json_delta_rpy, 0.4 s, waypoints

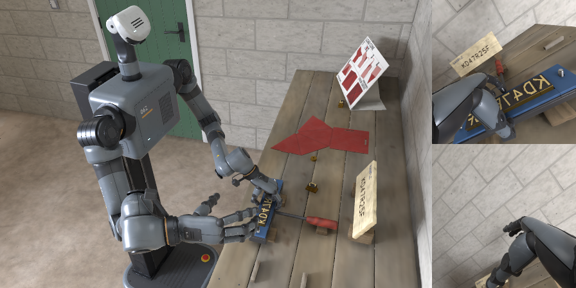R 560 -312 463, 29 94 -16, 95 -27 14, 96, tips 17 -13 122, 29 106 123, 6 107 125, -18 107 121. L 507 68 68, 3 -6 -100, -98 -22 -2, 38, tips 17 -11 117, 27 -86 120, 6 -45 64, -13 -42 57. Base. Camera 809 -801 1056, -40 69 -60, 89 45 -8

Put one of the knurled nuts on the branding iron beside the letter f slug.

{"right": {"position": {"x": 0.1, "y": 0.2, "z": 0.2}}, "left": {"position": {"x": 0.0, "y": 0.1, "z": -0.3}, "grip": 0.47, "thumb": {"thumb_x": -0.1, "thumb_y": 7.5, "thumb_z": 6.1}, "index": {"index_x": 0.2, "index_y": -2.5, "index_z": 3.7}, "middle": {"middle_x": 0.0, "middle_y": 1.2, "middle_z": 10.5}, "ring": {"ring_x": 0.2, "ring_y": 1.9, "ring_z": 8.9}}}
